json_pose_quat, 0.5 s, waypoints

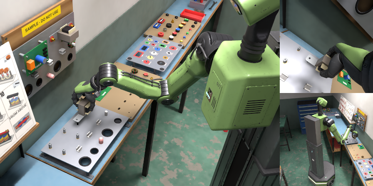R 496 -332 80, -4 -5 -100, 81 -59 -1, 46, tips 16 17 125, 24 78 125, 7 78 126, -10 43 55. Base. Camera 544 712 1011, -20 -75 -63, -98 19 8
{"arm": {"position": [0.496, -0.332, 0.080], "rotation": [0.010, 0.892, 0.452, -0.030], "gripper": 0.046, "thumb": [0.016, 0.017, 0.125], "index": [0.024, 0.078, 0.125], "middle": [0.007, 0.078, 0.126], "ring": [-0.010, 0.043, 0.055]}, "base": [0.000, 0.000, 0.000]}

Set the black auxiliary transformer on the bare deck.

{"arm": {"position": [0.494, -0.335, 0.081], "rotation": [0.013, 0.891, 0.453, -0.033], "gripper": 0.031, "thumb": [0.017, 0.047, 0.117], "index": [0.023, 0.063, 0.122], "middle": [0.006, 0.063, 0.121]}, "base": [0.000, 0.000, 0.001]}
